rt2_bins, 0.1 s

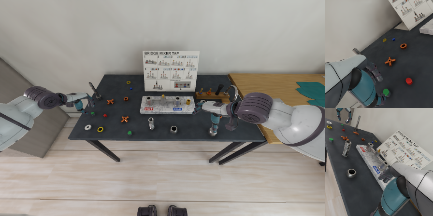R 524 -226 899, 1 0 -100, 83 55 1, 119, tips 21 -14 152, 34 129 154, 9 130 155. L 637 495 846, 1 1 -100, -100 10 -1, 36, tips 21 -30 153, 33 -86 154, 9 -86 154. Base. Head 1 52. Camera 203 1 1409, 62 1 -78, 2 -100 0

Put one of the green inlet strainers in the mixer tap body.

0 128 128 128 128 128 128 15 128 130 128 128 125 128 128 125 128 127 127 124 128 128 128 178 128 128 128 128 128 128 128 128 128 128 128 128 128 128
